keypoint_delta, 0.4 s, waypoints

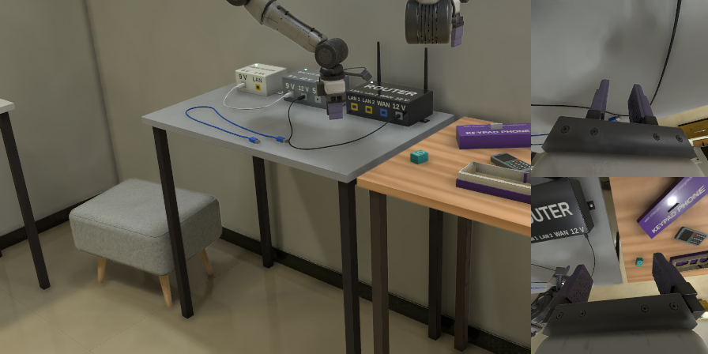R 419 473 1878, 0 100 0, 73 0 -68, 94. L 140 674 1938, 0 100 -1, 7 -1 -100, 33. Base. Camera 741, -3 40 91, 100 8 0

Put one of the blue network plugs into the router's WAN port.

R500500500 L380504498477500504524500497 B500500500
